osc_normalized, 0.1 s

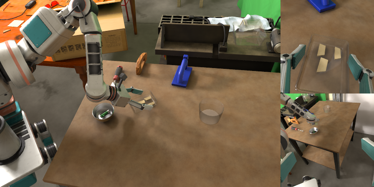R 389 -96 1274, 23 86 -46, 97 -24 5, 144. L 424 703 861, 12 78 -62, 99 -15 0, 100. Camera 1114 321 1712, -62 33 -71, 54 84 -8

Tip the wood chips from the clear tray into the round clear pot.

[0.000, 0.000, 0.000, 0.000, 0.000, 0.000, -1.00, 0.000, 0.000, 0.000, 0.000, 0.000, 0.000, -0.18]
